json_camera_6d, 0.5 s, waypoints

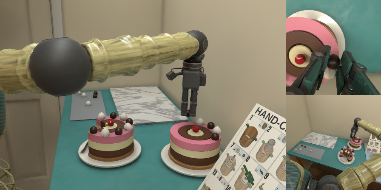R 161 51 913, -2 95 32, 16 -32 94, 22. Camera 481, 2 -95 -32
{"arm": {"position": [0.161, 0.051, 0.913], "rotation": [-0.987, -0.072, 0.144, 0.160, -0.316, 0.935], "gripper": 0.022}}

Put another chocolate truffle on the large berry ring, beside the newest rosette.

{"arm": {"position": [0.162, 0.067, 0.917], "rotation": [-0.987, -0.073, 0.144, 0.160, -0.316, 0.935], "gripper": 0.017}}
